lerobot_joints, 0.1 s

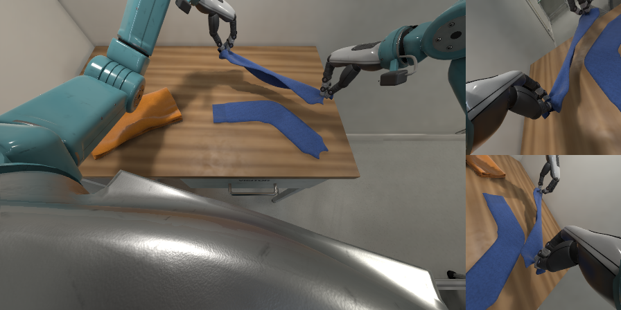R joints 73 39 -51 107 68 -79 10, 531 -124 973, 0 0 -100, 68 73 0, 0, tips 14 38 126, 21 47 124, 2 47 125. L joints 69 23 -23 75 58 -92 -26, 627 198 973, -1 0 -100, -63 77 0, 0, tips 17 -44 122, 22 -58 124, 4 -57 124. Torso joints 254. Base. Camera 146 18 1284, 39 12 -91, 30 -96 0
{"right_j1.pos": 73.3, "right_j2.pos": 38.8, "right_j3.pos": -51.4, "right_j4.pos": 107.2, "right_j5.pos": 68.4, "right_j6.pos": -79.0, "right_j7.pos": 10.1, "right_grip.pos": 0, "right_thumb_x.pos": 13.7, "right_thumb_y.pos": 38.1, "right_thumb_z.pos": 125.6, "right_index_x.pos": 21.5, "right_index_y.pos": 46.6, "right_index_z.pos": 124.4, "right_middle_x.pos": 2.2, "right_middle_y.pos": 46.9, "right_middle_z.pos": 125.4, "left_j1.pos": 69.1, "left_j2.pos": 22.7, "left_j3.pos": -23.4, "left_j4.pos": 75.3, "left_j5.pos": 58.3, "left_j6.pos": -92.3, "left_j7.pos": -26.2, "left_grip.pos": 0, "left_thumb_x.pos": 16.8, "left_thumb_y.pos": -43.7, "left_thumb_z.pos": 122.1, "left_index_x.pos": 21.8, "left_index_y.pos": -58.4, "left_index_z.pos": 124.5, "left_middle_x.pos": 3.8, "left_middle_y.pos": -56.9, "left_middle_z.pos": 124.1, "t1.pos": 253.7, "forward.pos": 0.0, "left.pos": 0.0, "turn_left.pos": 0.0}

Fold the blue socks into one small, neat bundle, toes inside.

{"right_j1.pos": 73.9, "right_j2.pos": 40.6, "right_j3.pos": -49.7, "right_j4.pos": 105.3, "right_j5.pos": 74.5, "right_j6.pos": -79.2, "right_j7.pos": 1.6, "right_grip.pos": 0, "right_thumb_x.pos": 18.8, "right_thumb_y.pos": 69.2, "right_thumb_z.pos": 112.0, "right_index_x.pos": 18.7, "right_index_y.pos": 30.9, "right_index_z.pos": 117.0, "right_middle_x.pos": 4.9, "right_middle_y.pos": 38.6, "right_middle_z.pos": 121.0, "left_j1.pos": 64.7, "left_j2.pos": 22.9, "left_j3.pos": -23.7, "left_j4.pos": 89.8, "left_j5.pos": 54.7, "left_j6.pos": -95.3, "left_j7.pos": -11.9, "left_grip.pos": 0, "left_thumb_x.pos": 17.6, "left_thumb_y.pos": -61.6, "left_thumb_z.pos": 113.8, "left_index_x.pos": 20.4, "left_index_y.pos": -43.5, "left_index_z.pos": 118.4, "left_middle_x.pos": 4.2, "left_middle_y.pos": -51.4, "left_middle_z.pos": 121.6, "t1.pos": 253.7, "forward.pos": 0.2, "left.pos": 0.1, "turn_left.pos": 0.0}
